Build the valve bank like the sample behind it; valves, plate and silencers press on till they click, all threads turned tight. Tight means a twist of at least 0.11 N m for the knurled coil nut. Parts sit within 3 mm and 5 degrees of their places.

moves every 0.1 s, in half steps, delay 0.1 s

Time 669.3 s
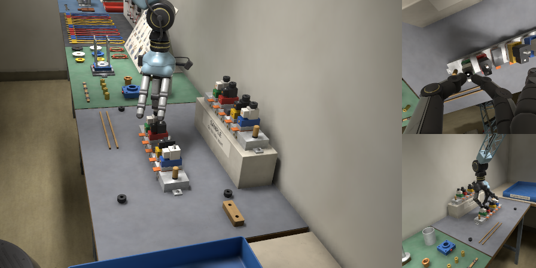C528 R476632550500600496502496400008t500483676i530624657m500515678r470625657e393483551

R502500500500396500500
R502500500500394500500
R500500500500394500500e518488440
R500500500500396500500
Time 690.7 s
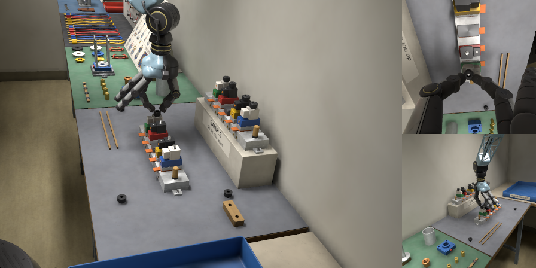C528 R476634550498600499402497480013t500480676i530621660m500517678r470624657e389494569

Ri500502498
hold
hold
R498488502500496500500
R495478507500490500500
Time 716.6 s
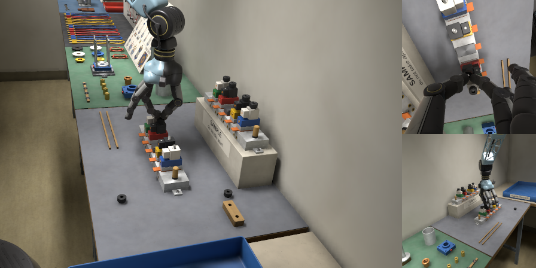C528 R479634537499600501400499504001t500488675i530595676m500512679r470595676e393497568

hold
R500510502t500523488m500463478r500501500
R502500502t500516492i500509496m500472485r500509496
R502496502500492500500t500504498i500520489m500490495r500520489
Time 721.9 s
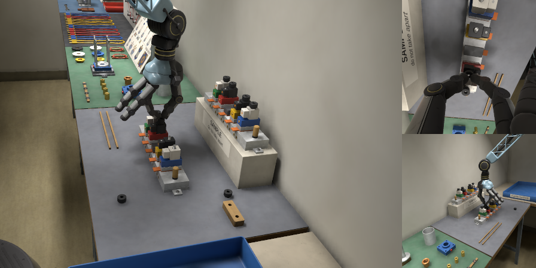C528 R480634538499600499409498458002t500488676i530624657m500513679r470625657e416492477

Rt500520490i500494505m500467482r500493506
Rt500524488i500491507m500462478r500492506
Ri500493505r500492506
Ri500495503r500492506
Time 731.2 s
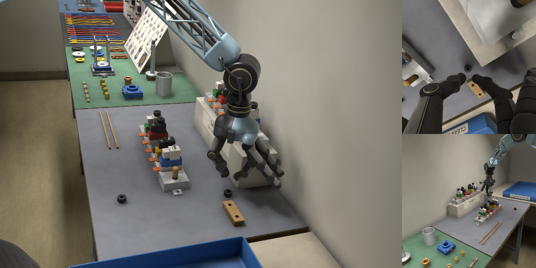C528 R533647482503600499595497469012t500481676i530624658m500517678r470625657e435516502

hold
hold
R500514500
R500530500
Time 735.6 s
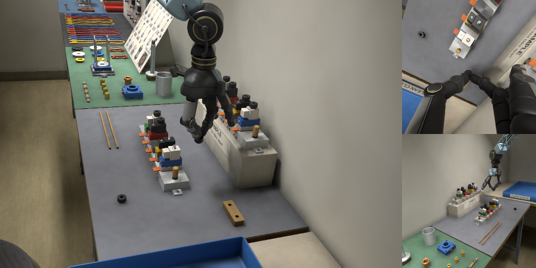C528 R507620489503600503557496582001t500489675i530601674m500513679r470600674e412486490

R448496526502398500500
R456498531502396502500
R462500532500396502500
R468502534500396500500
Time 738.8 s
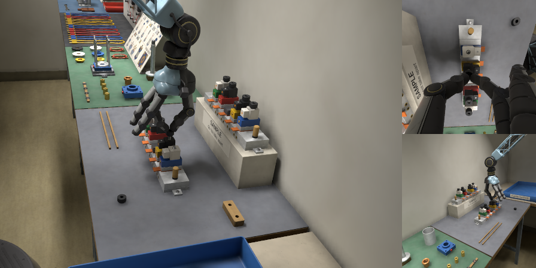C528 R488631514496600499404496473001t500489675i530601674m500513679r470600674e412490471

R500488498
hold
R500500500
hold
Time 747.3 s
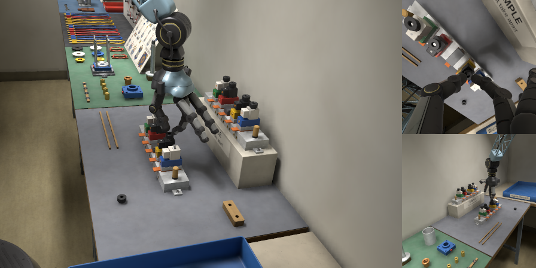C528 R489633513502600499592497461008t500483676i530625657m500515678r470624657e405483525

R500500500502398500500
R500500500502398500500
R500500500502400498500
R498500502502400498500e506498452
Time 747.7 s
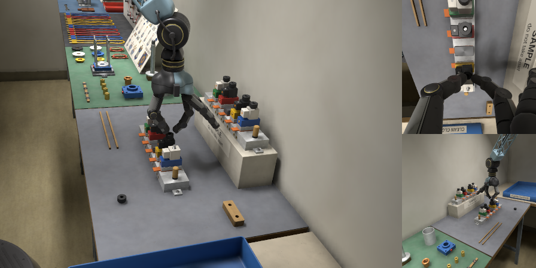C528 R489633514503600501594497533008t500483676i530625657m500515678r470624657e406481513

R500500500502400500500
R500500500500400500500
R498500500500400500500
R498500500502398500500
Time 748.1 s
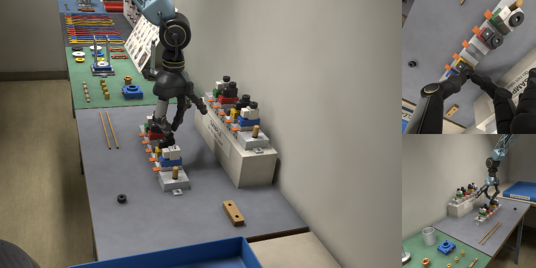C528 R489633514501600503549497587008t500483676i530625657m500515678r470624657e407481503

R500500500502396500500
R500502500502394500500
R500500502500394498500
R500500500500394498500
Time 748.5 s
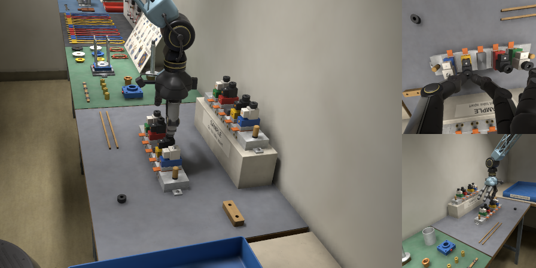C528 R488633514498600504475496597008t500483676i530625657m500515678r470624657e409483492

R498500498500394500500
R498500498502396500500
R498500500502396500500
R500500500502394500500
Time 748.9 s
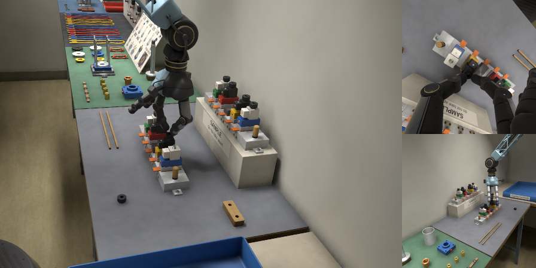C528 R488633514496600502415496553008t500483676i530625657m500515678r470624657e411485483

R500502500500394500500
R500502500500396498500
R500502500500422500500
R500506500500462500500e507516473
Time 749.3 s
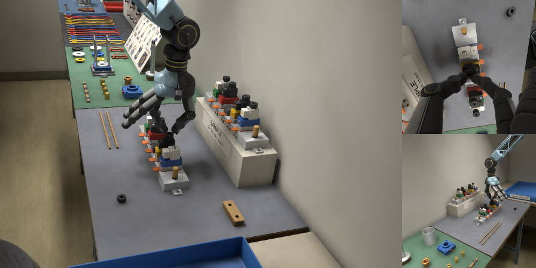C528 R488633514496600499402496481008t500483676i530625657m500515678r470624657e412489474

R500508500
hold
hold
hold
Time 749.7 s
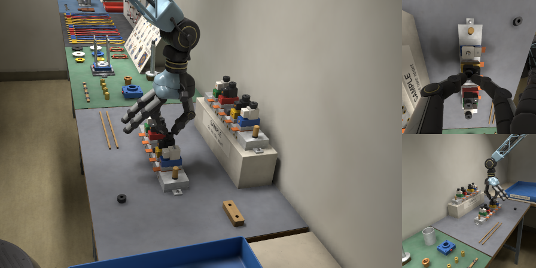C528 R488634514496600499404496472008t500483676i530625657m500515678r470624657e413491470

hold
hold
hold
R500502498
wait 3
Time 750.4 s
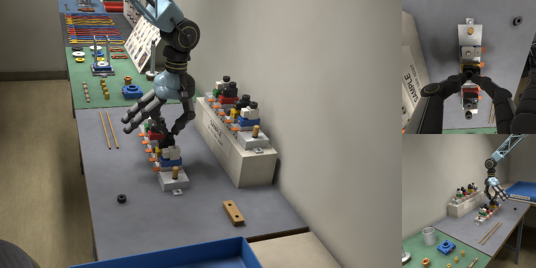C528 R488634514496600499404496472007t500484676i530625657m500514678r470624657e413491470

Rt500503500m500497500
Rt500505500m500496500
hold
Rt500505500m500495500
Rt500506500m500494500
Rt500506499m500493499
Rt500507497i500499501m500489495r500499501
Rt500516493i500493506m500475488r500497503
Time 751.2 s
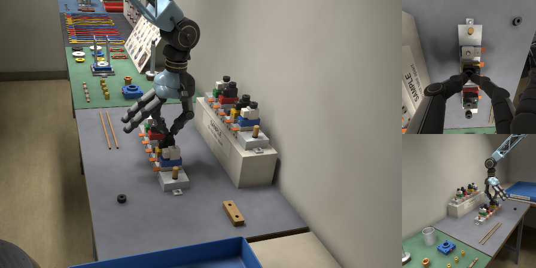C528 R488633514496600499404496472003t500487677i530625657m500513680r470624657e413491470

Rt500523488m500464479r500494505
Rt500525487i500492506m500461477r500492506
Ri500492506r500492506
Ri500492506r500492506
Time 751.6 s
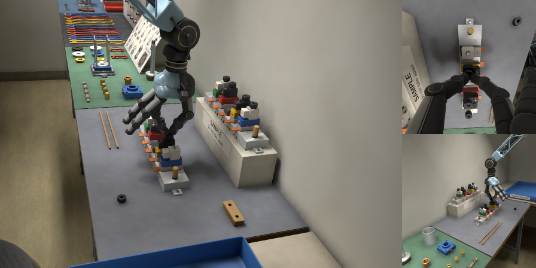C528 R488633514496600499404496473000t500489676i530618663m500512679r470619661e413491470

Ri500492505r500492505
Ri500492505r500492505
Ri500492505r500492505
R500510500i500492505r500493504
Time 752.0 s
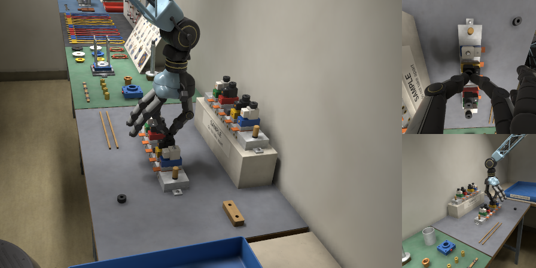C528 R488633514496600499404496473000t500489676i530608670m500512679r470609668e413491470

R498518500i500492504r500493504
R498520500500526500500r500493504
R498522502500568502500i500496502r500494503
R498522502500598502500i500496501r500494503
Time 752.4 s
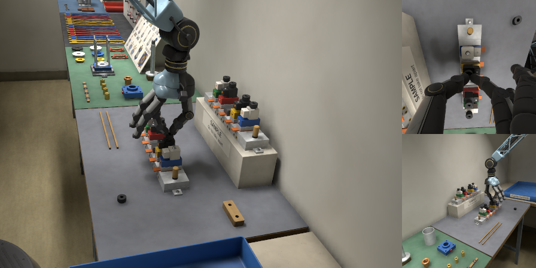C528 R488634514497600499402497478000t500489676i530598675m500512679r470600673e413491471

R498522502500608502500
R498522502500608502500
R500522502500610502500
R500522504500610502500
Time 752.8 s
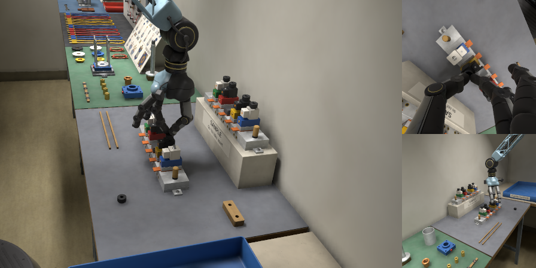C528 R488634514497600502413496548000t500489676i530594676m500512679r470595676e412487479

R500522504500608502500
R500522504500608502500
R500522504500608502500
R500522504500608502500
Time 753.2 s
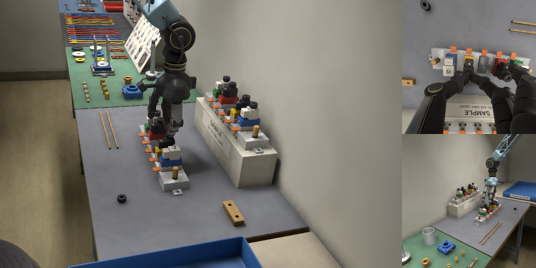C528 R488634514499600504471496596000t500489676i530594676m500512679r470594676e410484489

R501522504500608502500
R501522504500610502500
R501522504500608500500
R502522502500606500500
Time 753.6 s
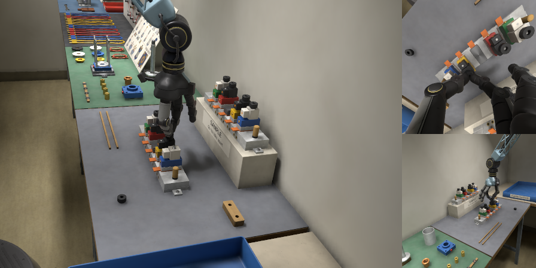C528 R488634513501600503547497588000t500489676i530594676m500512679r470594676e409482500

R502522502500604500500
R502522502500604500500
R502522502500604500500
R502522502500604500500
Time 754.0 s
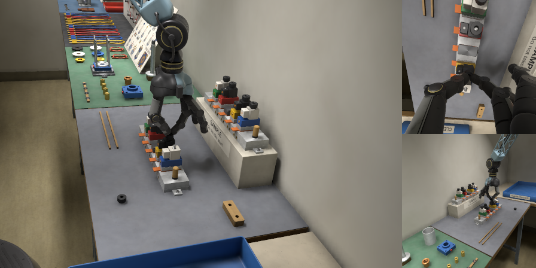C528 R488634513503600501594497533000t500489676i530594676m500512679r470594676e407481511

R502522502500604502500
R502522502498604502500
R502522502498604500500
R502522502498604500500
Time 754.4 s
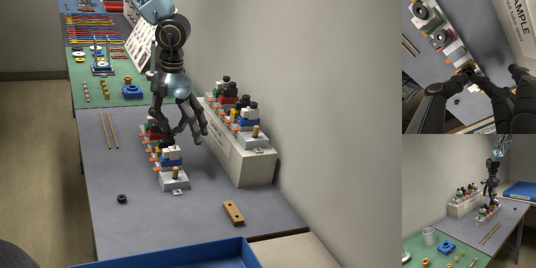C528 R488634513502600499592498461000t500489676i530594676m500512679r470594676e406483523

R502522500500604500500
R502522500498604500500
R500522500498604500500
R500522502498604502500
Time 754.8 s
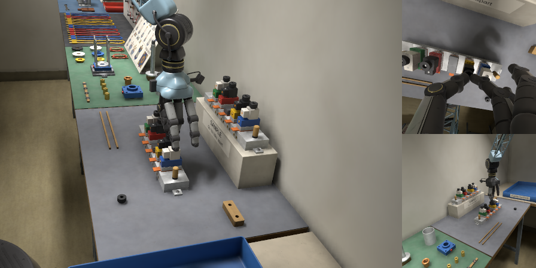C528 R488634513501600498542498409000t500489676i530594676m500512679r470594676e406486535

R500522500500604502500
R500522500498604502500
R500522500498604502500
R500522502498604502500
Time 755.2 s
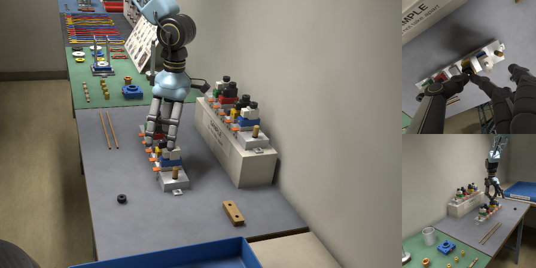C528 R488634513498600498469497405000t500489676i530594676m500512679r470594676e406492546

R500524500498604502500
R498524500498602502500
R498524502498600502500
R498524502500600502500e508546545
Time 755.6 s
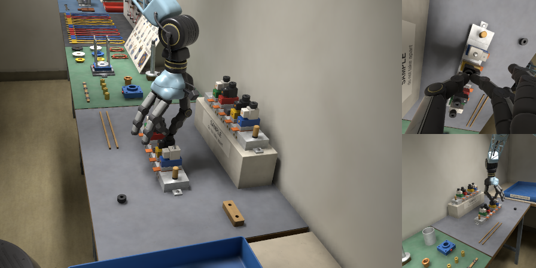C528 R488634513497600499414497450000t500489676i530594676m500512679r470594676e406498555

R498524502500600502500
R498524502498588502500
R498524502498552502500
R498524502500520502500
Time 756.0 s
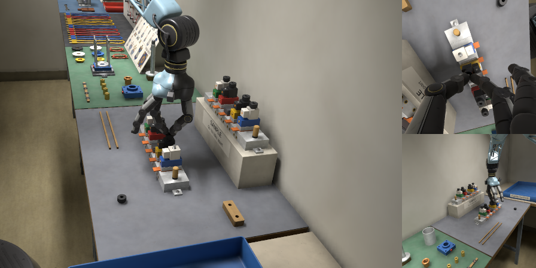C528 R488634513497600501401497516000t500489676i530594676m500512679r470594676e406504563

hold
hold
R498512502t500523488i500502500m500462478r500501500
R498502500500498502500t500515492i500510496m500473486r500510495
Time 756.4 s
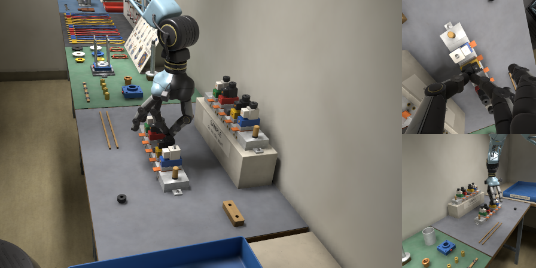C528 R488634513497600501403497524000t500489676i530594676m500512679r470594676e406505563

R500498500500492502500t500502497i500521488m500491495r500517491
R500494500500480502500t500495500i500522486m500502499r500522487
R500494500500450500500t500494500i500516489m500503499r500519487
R500496500500420498500i500512491m500504500r500512490
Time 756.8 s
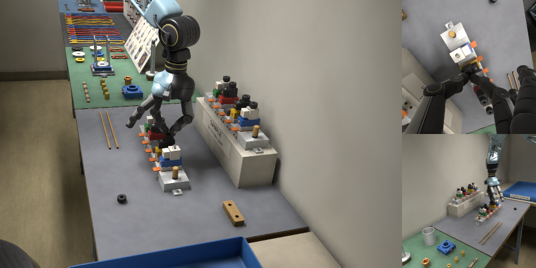C528 R488633513496600501402496518001t500487675i530613666m500512678r470612667e406505563

R500500500500404500500m500502500
R500500498500400500500t500499500r500505496
R502500500502400500500
R500500500502400500500r500505496
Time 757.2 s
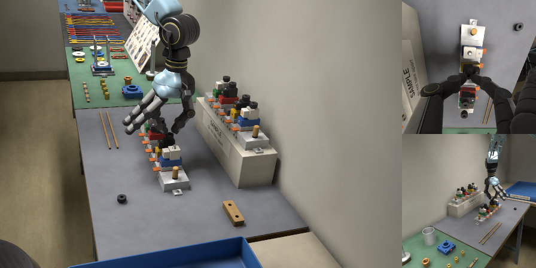C528 R488633513496600498410496456009t500483676i530625657m500515678r470620661e406498556

R500500500500398498500r500504496
R500500500500398498500r500502498e495472461
R500500498500400500500
R500500500500400500500
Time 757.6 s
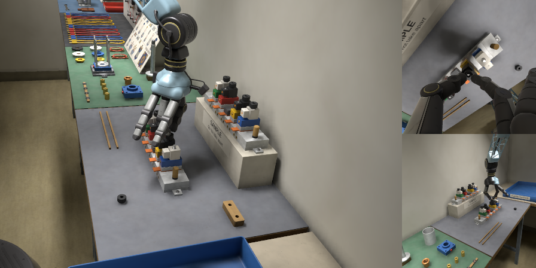C528 R488633513498600497463496407009t500483676i530625657m500515678r470625657e405492547

R500500500502400500500
R500498500502400500500
R502500500502398500500
R502500500502398498500
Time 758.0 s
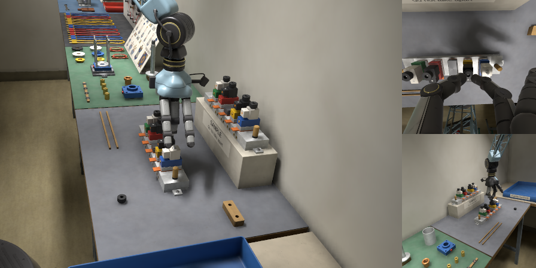C528 R488633513500600497534497406009t500483676i530625657m500515678r470625657e405487537

R500500500502400498500
R500500500500400498500
R500502500500400500500
R500500500500400500500
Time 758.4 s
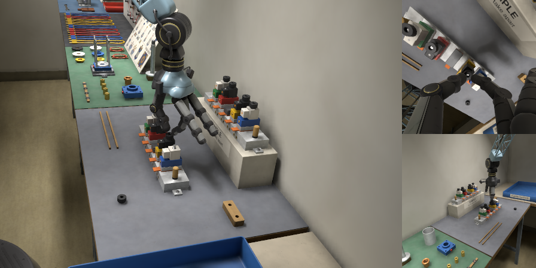C528 R489633513503600499588497453009t500483676i530625657m500515678r470625657e406483525

R500498500502400500500
R498500502502398500500
R498502500502398500500
R500502500502400500500
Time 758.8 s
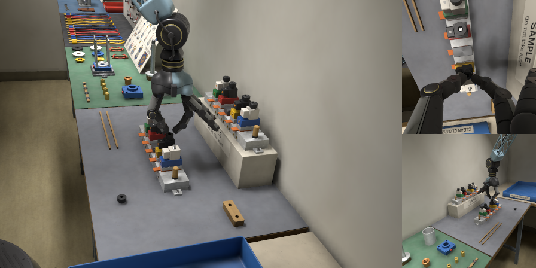C528 R489633514503600501597497524009t500483676i530625657m500515678r470625657e406481514

R500500500502400500500
R500500502500400500500
R498500500500398498500
R498500500502398498500
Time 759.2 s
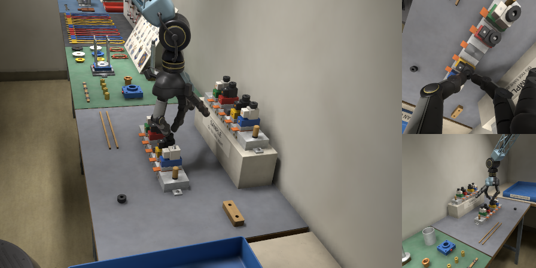C528 R489633514501600503556497583009t500483676i530625657m500515678r470625657e408481503

R498500498502396500500
R500500500502396500500
R500500502500394500500
R500500500500394500500
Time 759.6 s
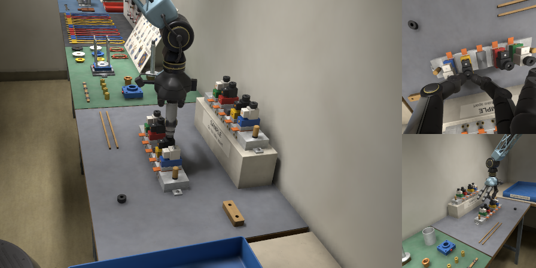C528 R488633514499600504485496599009t500483676i530625657m500515678r470625657e409483492

R498500500500394500500
R500502498502396500500
R498500498502396500500
R500500500502394500500
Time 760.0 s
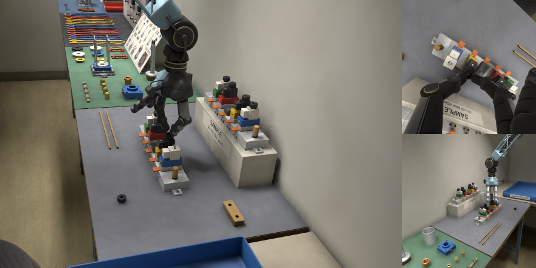C528 R488633514496600502420496561009t500483676i530625657m500515678r470625657e411486482

R500500500500394498500
R500500500502396498500
R498504500500422500500
R500508498500462500500
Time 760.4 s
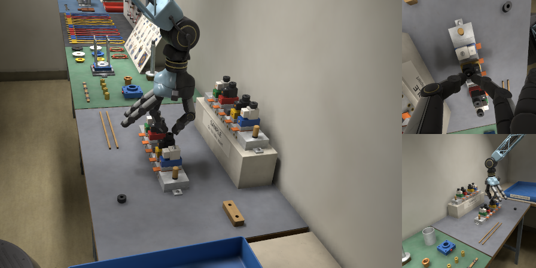C528 R488633514496600500401496489009t500483676i530625657m500515678r470625657e412490473

R500508502e506510487
Re503506490
hold
Rt500501500
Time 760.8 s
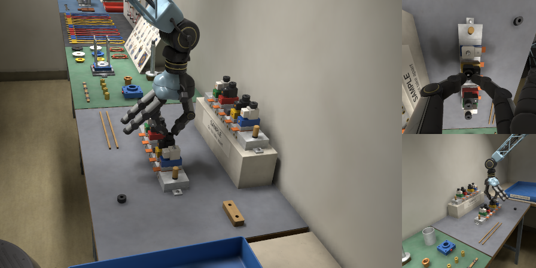C528 R488634514496600499404496472009t500483676i530625657m500515678r470625657e413492470

Rt500500501
R500502498t500503500m500497500
Rt500505500m500496500
Rt500505500
Rt500506500m500495500
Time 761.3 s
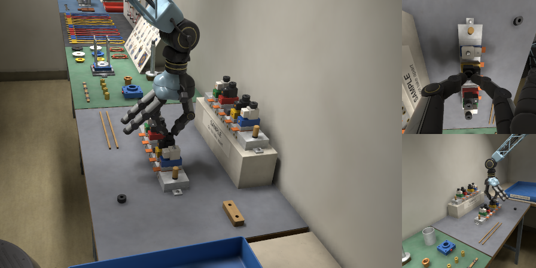C528 R488634514496600499404496472007t500484676i530625657m500514678r470625657e413492470

Rt500506499m500494499
Rt500506499m500493499
Rt500507497m500490496r500499501
Rt500515493i500496503m500477489r500494505
Rt500522488i500492506m500465480r500493506
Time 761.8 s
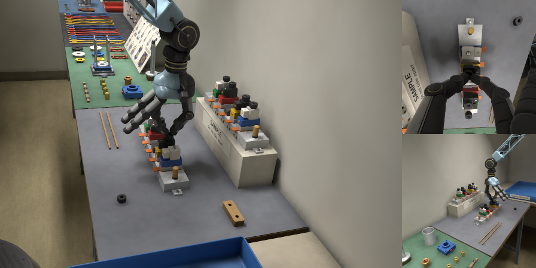C528 R488634514496600499404496472000t500489676i530625657m500512679r470625657e413491470

Rt500524487i500493506m500462477r500492506
Ri500492506r500492506
Ri500492506r500492506
Ri500492506r500492505
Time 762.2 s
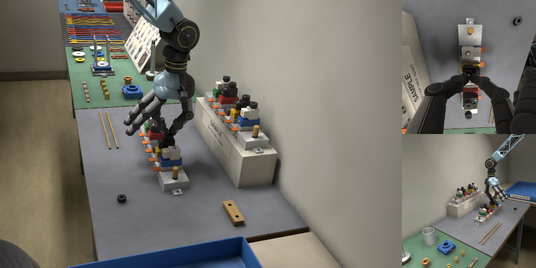C528 R488634514496600499404496472000t500489676i530616664m500512679r470616664e413491470

Ri500492505r500492505
Ri500492505r500492505
R500510500i500494504r500492505
R500518500i500494503r500492505
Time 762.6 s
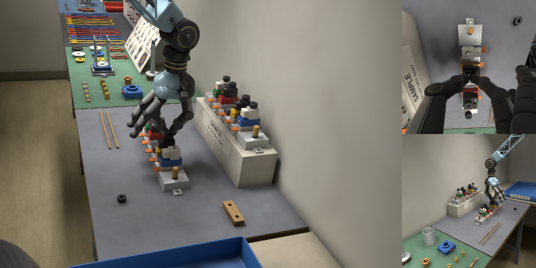C528 R488634514496600499404496472000t500489676i530606671m500512679r470606671e413491470

R500522500500526500500
R500522500500568502500
R500522500500598502500i500497501r500499500
R500522502500608502500i500496502
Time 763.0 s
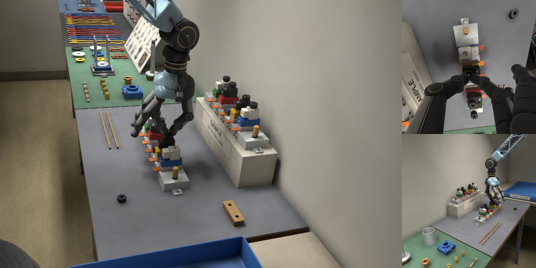C528 R488634514496600500400496493000t500489676i530600674m500512679r470598675e413490472

R500522502500608502500
R500522502500608502500i500497501r500498501
R500522502498608502500
R500522502498608502500
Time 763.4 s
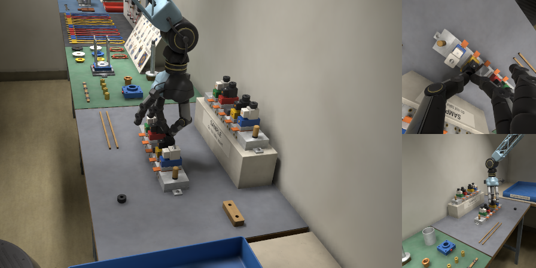C528 R488634514497600503423496564000t500489676i530596676m500512679r470598675e412487481

R500522502500608502500
R500522502500608500500
R500524502500608502500
R501524504500608502500
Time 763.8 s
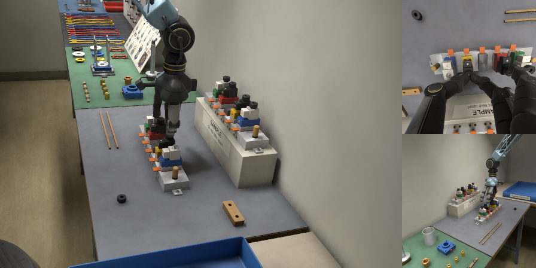C528 R488634513499600504489496599000t500489676i530595676m500512679r470596676e410484491

R502524502500608502500
R502524502498608500500
R502524502500608500500
R502524502500608502500
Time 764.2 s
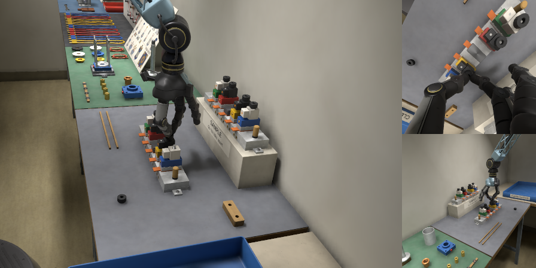C528 R488634513502600503561497579000t500489676i530595676m500512679r470596676e408482502

R502524502500608502500
R502524502498606500500
R502524502498604500500
R502524502500602500500
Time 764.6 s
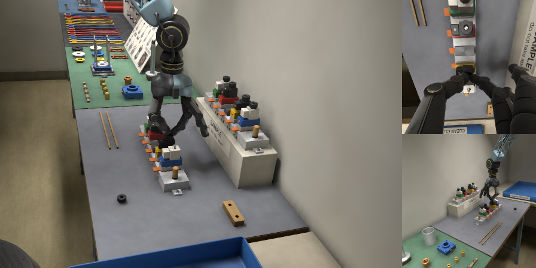C528 R489634513503600501599497515000t500488676i530595676m500512678r470596676e407482514

R502524500500602500500
R500524500498604500500
R500524502498604500500
R500524502498604500500
